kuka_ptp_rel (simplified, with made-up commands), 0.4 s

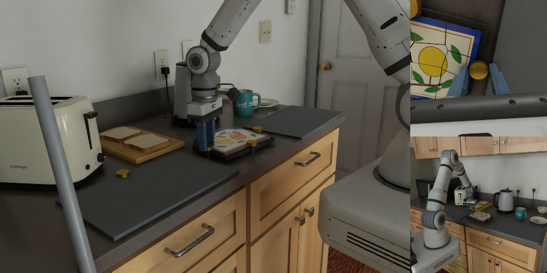R joints -22 29 112 0 39 0, 513 182 40, 0 0 -100, -38 93 0, 34. Torso joints 538. Base. Camera -167 722 351, 75 -59 -32, -63 -78 -4

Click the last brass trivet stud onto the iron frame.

PTP_REL {A1 -1.01, A2 -2.21, A3 -2.07, A4 -0.02, A5 4.26, A6 1.02}
